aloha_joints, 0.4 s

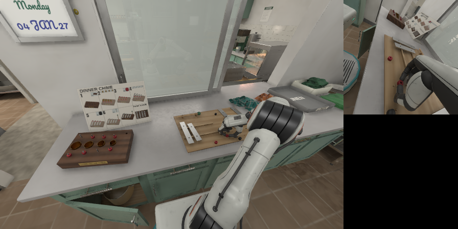R joints 55 33 86 5 99 -158, 461 -355 926, 2 4 -100, 48 88 5, 4, tips 24 46 153, 26 82 155, 9 61 101, -14 57 90, -30 56 81. Torso joints 486. Base. Camera 24 136 1563, 75 -17 -64, -21 -98 0
[0.953, 0.582, 1.505, 0.091, 1.720, -2.755, 0.03, 0.024, 0.046, 0.153, 0.026, 0.082, 0.155, 0.009, 0.061, 0.101, -0.014, 0.057, 0.090, -0.030, 0.056, 0.081, 0.486, 0.000, 0.000, 0.000]

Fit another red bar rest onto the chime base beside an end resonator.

[0.951, 0.562, 1.502, 0.080, 1.745, -2.752, 0.00, 0.025, 0.049, 0.153, 0.026, 0.079, 0.155, 0.009, 0.061, 0.093, -0.014, 0.058, 0.083, -0.030, 0.058, 0.075, 0.486, 0.000, 0.000, 0.000]
